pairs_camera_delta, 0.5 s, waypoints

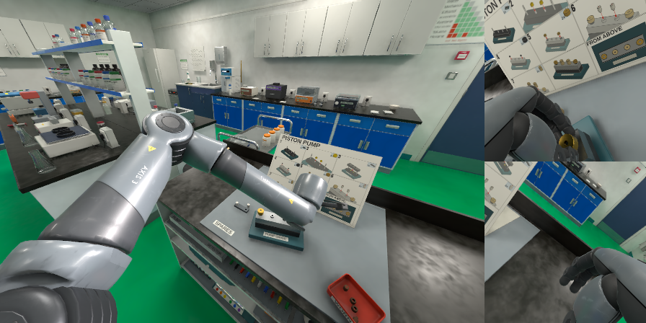R 556 233 313, -1 85 52, 59 -41 69, 56, tips 17 11 124, 27 83 125, 6 83 124, -16 83 121. L 202 204 580, -1 90 43, -18 42 -89, 13, tips 16 -30 123, 25 -61 125, 6 -58 124, -13 -41 58. Base. Camera 584, 0 -85 -52

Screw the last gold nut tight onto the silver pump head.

R: position x=+1 y=+0 z=+0 grip=-1 thumb thumb_x=+0 thumb_y=+0 thumb_z=+0 index index_x=+0 index_y=+0 index_z=+0 middle middle_x=+0 middle_y=+0 middle_z=+0 ring ring_x=+0 ring_y=+0 ring_z=+0 | L: position x=+3 y=+0 z=-4 rotation rx=+0.2 ry=+48.2 rz=+29.3 grip=-13 thumb thumb_x=+7 thumb_y=-41 thumb_z=-22 index index_x=-2 index_y=+27 index_z=-12 middle middle_x=+0 middle_y=+20 middle_z=-11 ring ring_x=+0 ring_y=+0 ring_z=+0 | base forward=+0 left=+0 turn_left=+0.0
